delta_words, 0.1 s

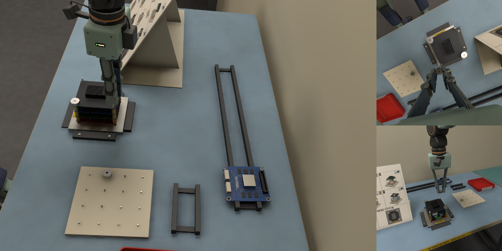R -113 542 592, 0 100 0, 17 0 99, 17. Base. Camera 675, 7 73 68, 100 -9 0

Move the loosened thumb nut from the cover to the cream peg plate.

R right 10 up 1 near 20 cw 22 close 8 B500500500
